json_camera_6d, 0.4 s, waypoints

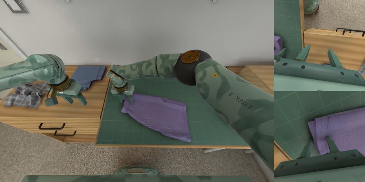R -62 58 603, 11 63 77, 98 5 -18, 47. L -283 53 485, 1 62 78, -99 -11 10, 60. Base. Head 0 52. Camera 1325, 0 -62 -78
{"right": {"position": [-0.062, 0.058, 0.603], "rotation": [0.146, -0.778, 0.611, 0.983, 0.046, -0.178], "gripper": 0.047}, "left": {"position": [-0.283, 0.053, 0.485], "rotation": [-0.142, 0.775, -0.616, -0.990, -0.106, 0.095], "gripper": 0.060}, "base": [0.000, 0.000, 0.000], "head": [0.002, 0.901]}

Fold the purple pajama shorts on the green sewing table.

{"right": {"position": [-0.055, 0.060, 0.604], "rotation": [0.136, -0.777, 0.614, 0.984, 0.033, -0.177], "gripper": 0.035}, "left": {"position": [-0.282, 0.053, 0.486], "rotation": [-0.150, 0.774, -0.615, -0.989, -0.113, 0.100], "gripper": 0.060}, "base": [0.000, 0.000, 0.000], "head": [0.002, 0.902]}
